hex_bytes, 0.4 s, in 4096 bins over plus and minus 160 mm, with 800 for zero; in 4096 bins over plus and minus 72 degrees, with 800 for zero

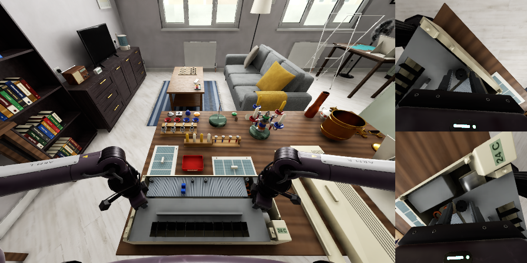R 252 619 191, 0 100 0, -39 0 -92, 40. L -238 618 191, 0 100 0, -61 0 79, 40. Base. Head 0 45. Camera 753, 0 71 70, 100 0 0

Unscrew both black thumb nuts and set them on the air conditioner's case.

8068028007FB805CF1A3C8007FB8027FD801D09A39800800800800800
